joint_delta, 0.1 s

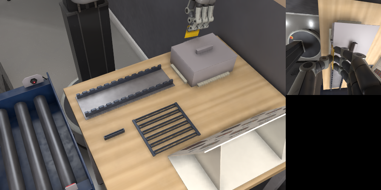R joints -33 30 17 114 -42 50 58, 426 312 999, 11 -16 -98, 99 -1 12, 0, tips 0 -12 175, 30 8 178, 0 8 178, -30 8 178. Torso joints 861. Base. Camera 1222 -352 1714, -58 30 -75, 47 88 -1

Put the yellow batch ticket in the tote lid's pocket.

R491507494502493489517500t500511495i500494498m500494498r500494498 B500500500
